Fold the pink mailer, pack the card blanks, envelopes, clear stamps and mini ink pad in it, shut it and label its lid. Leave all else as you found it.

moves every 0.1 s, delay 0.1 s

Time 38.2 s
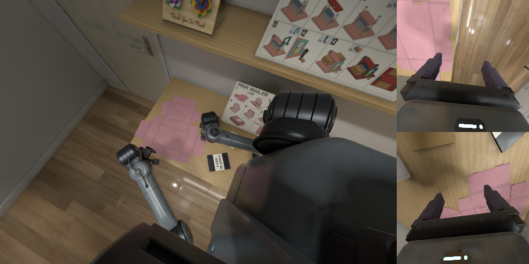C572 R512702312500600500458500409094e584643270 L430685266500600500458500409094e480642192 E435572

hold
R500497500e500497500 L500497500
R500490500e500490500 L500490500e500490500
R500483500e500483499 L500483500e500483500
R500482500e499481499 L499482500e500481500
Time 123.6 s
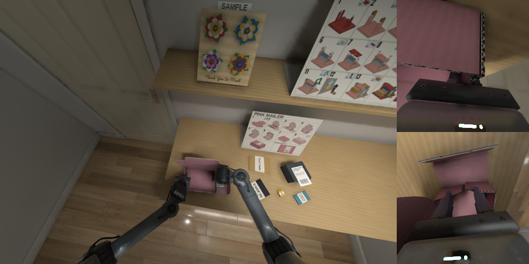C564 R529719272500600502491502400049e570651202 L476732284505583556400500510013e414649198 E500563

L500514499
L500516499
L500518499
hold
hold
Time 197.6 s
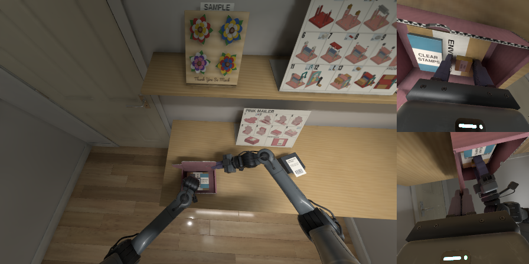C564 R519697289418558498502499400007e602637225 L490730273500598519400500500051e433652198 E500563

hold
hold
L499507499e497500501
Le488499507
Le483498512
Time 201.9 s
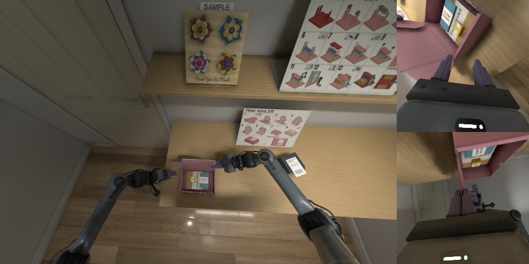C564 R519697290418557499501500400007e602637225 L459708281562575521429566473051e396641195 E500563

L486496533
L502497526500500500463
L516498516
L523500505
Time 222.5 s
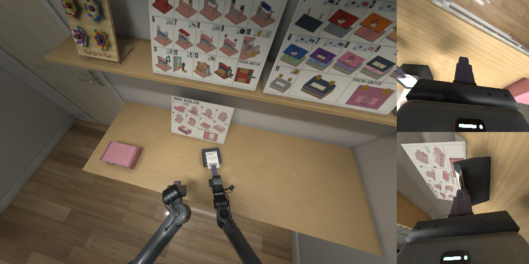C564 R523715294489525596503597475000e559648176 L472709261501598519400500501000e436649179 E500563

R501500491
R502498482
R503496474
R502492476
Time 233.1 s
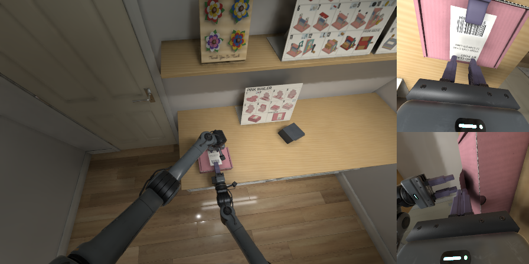C564 R526712299487518598502598483000e562649178 L525709318500600503401501487030e468624255 E500563

hold
hold
hold
hold
R500499500e501503497 Le499504500
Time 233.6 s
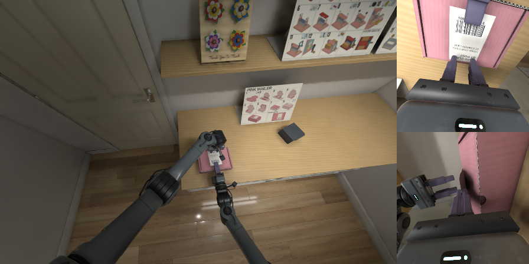C564 R526712299487518598502598483000e562649178 L524709318500600503401501487030e468624255 E500563

Re503508494 Le498511499
Re504512493 Le497517498
Re505513492 Le497519497
R500500500e504513493 Le498518497
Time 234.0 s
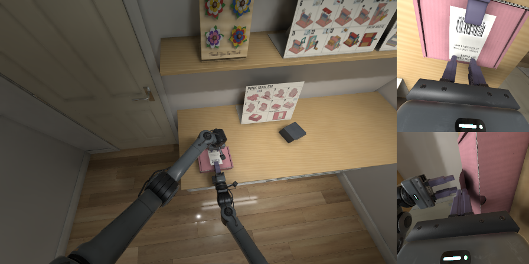C564 R526707299487518598502598482000e563648177 L524705318501600504401501487030e467624255 E500563

Re503511494 Le499515498
L500501500
hold
L500500500
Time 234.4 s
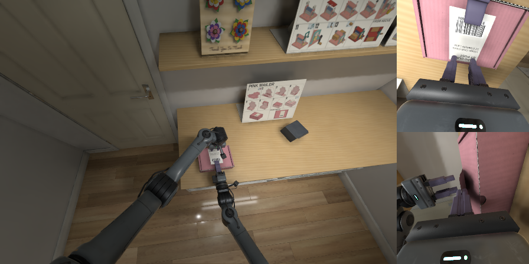C564 R526703299487518598502598482000e564648174 L524701318500600504401501487030e466626254 E500563

hold
hold
L500510501500500501500
L500520501
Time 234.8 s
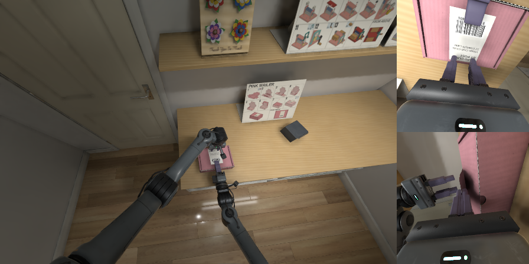C564 R526703299487518598502598483000e564648174 L524702318500600504401501487030e466626254 E500563

L500518500
L499512500500500500500
L500509501
L501508500
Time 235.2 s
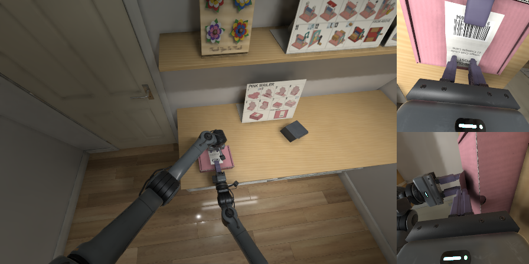C564 R526703299487518598502598483000e564648174 L524709318499600503401500487030e468624255 E500563

hold
L499504499
hold
hold
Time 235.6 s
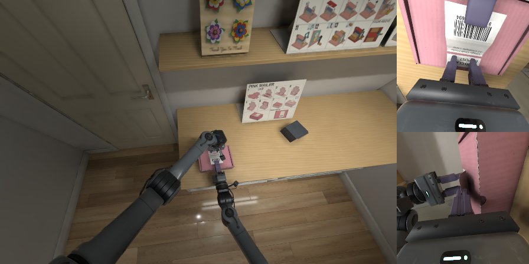C564 R526704299488518598502598482000e564648174 L524710318499600503401500487030e469623256 E500563

R500500499500500500514
hold
hold
hold
hold
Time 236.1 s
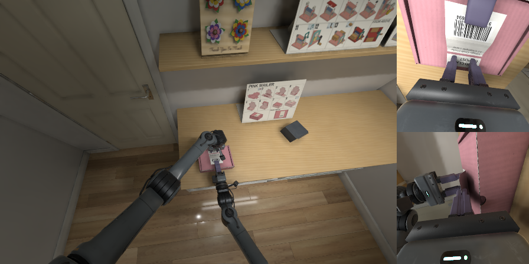C564 R526704299488518598502598482006e564648174 L524710318499600503401500487030e469623256 E500563

hold
R500500495
R502500487500499500500
R503500480
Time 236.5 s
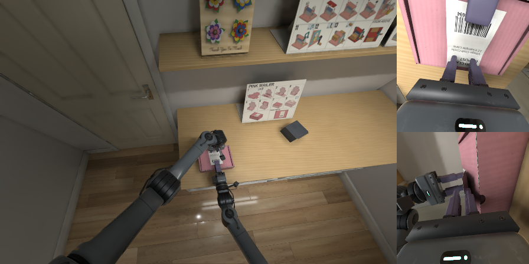C564 R526703297487518598502598483014e564648174 L524710318499600503401500487030e469623256 E500563

R504500479
R503500484 L500504499e501498504
Le501494507
Le502492507
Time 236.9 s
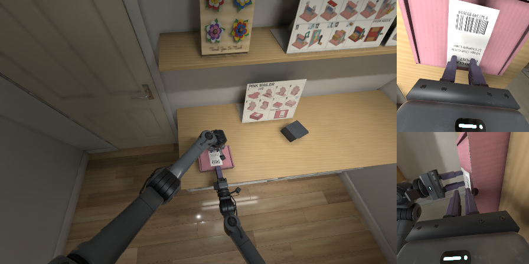C564 R528703290487518597502598482014e567645168 L524709318499600503401500487030e469622256 E500563

R512497494 L499500499
R530494482 L499494499
R541492474 L502492490
R544490474 L504495478
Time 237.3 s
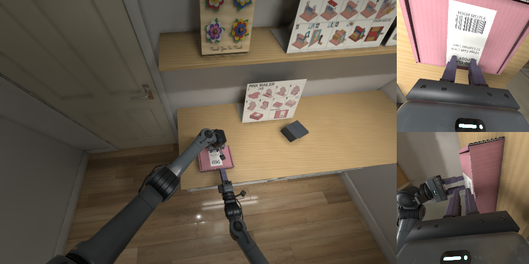C564 R536701285487518597502598482014e572643164 L524707318499600503401500487030e468621258 E500563

R531492481 L502503478
R513497492 L501510489
L500510500
L499506502
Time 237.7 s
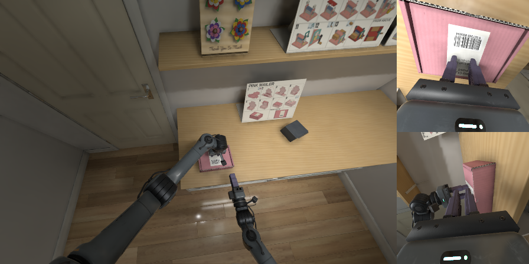C564 R547699278486518597502598482014e581637157 L525709311499600503401500487030e465627253 E500563

L499501499
L499494499e498500501
L501492491
L503495480
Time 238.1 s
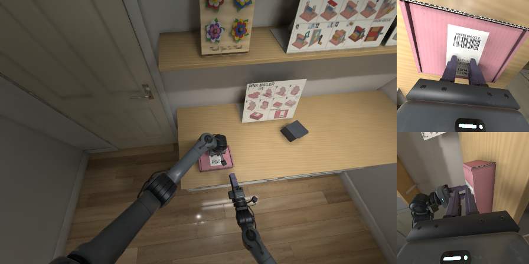C564 R547699278487518598502598482014e581637157 L525708311499600504401500487030e465627253 E500563

L503503478
L501510489
L500510499
L500506501
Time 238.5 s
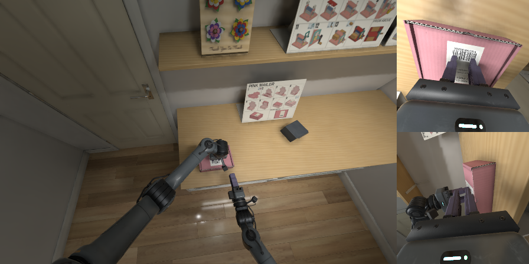C564 R547699278487518598502598483014e581637157 L526710304499600504401500487030e464632249 E500563

L499501500
L499494499
L500492491
L503495479e497508490
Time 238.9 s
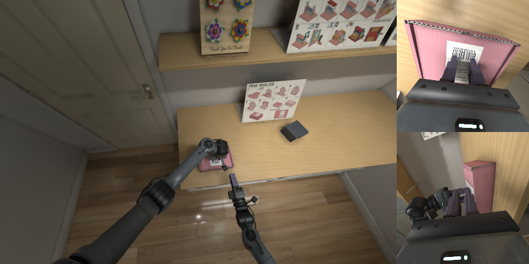C564 R547699278487518598502598483014e581637157 L526708304499600503401500487030e463632249 E500563

L504503479e497505494
L502509490e499501500
L500510499
L499506501
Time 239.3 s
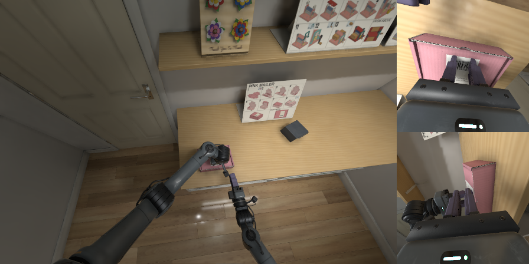C564 R547699278487518598502598483014e581637157 L527710297499600504401500487030e462634246 E500563

hold
hold
L498498498
L496488497
L485481491503500500500
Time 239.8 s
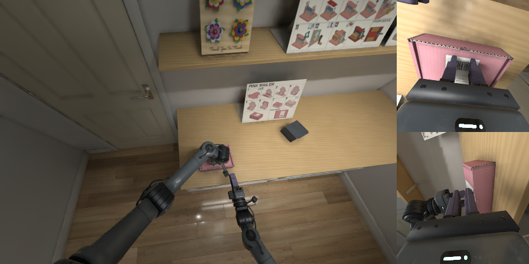C564 R547699278487518598502598483014e581637157 L527710297499600503401500487030e462634246 E500563

L470483481507500501500
L458487473508500502500
L456487471508500502500
L458487473509500502500
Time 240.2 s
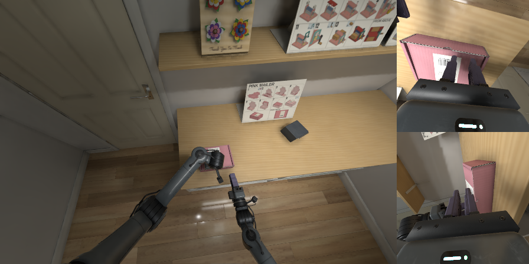C564 R547699278487518598502598482014e581637157 L515702290499599512401500487030e453644232 E500563

L458487473509500502500e463515454
L468490479506500501500e469509466
L486496490e485503485
hold
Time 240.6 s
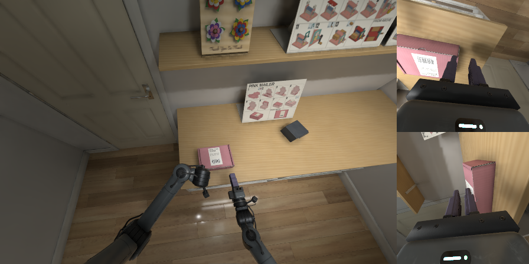C564 R547699278487518597502598482014e581637157 L498696278497597523401500487030e440651213 E500563

hold
L500500499
hold
hold
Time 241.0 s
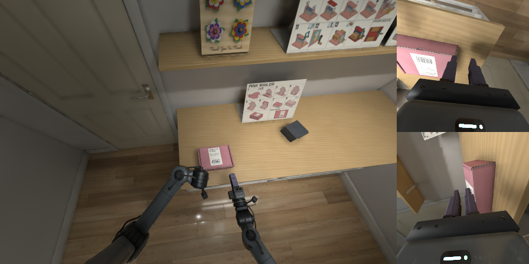C564 R547699278487518598502598482014e581637157 L498696278497597524401500487030e439651212 E500563

hold
hold
hold
R501500500
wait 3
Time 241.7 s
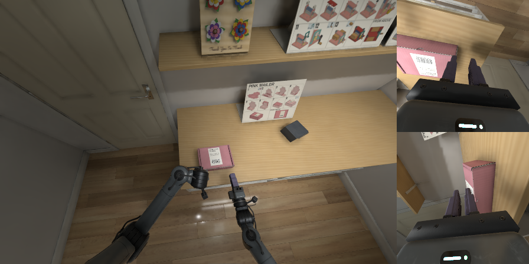C564 R547699278487518598502598483014e581637157 L498696278497597524401500487030e439651212 E500563

hold
hold
hold
hold
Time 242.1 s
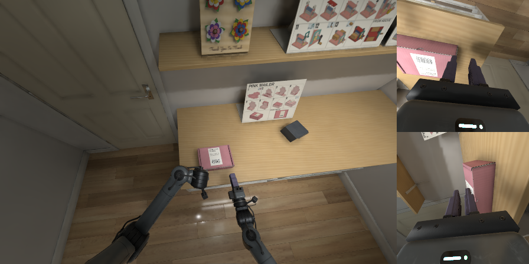C564 R547699278487518598502598483014e581637157 L498696278497597524401500487030e439651212 E500563

hold
hold
hold
hold
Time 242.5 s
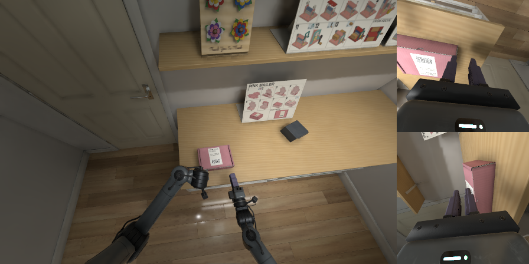C564 R547699278487518598502598483014e581637157 L498696278497597524401500487030e439651212 E500563

done
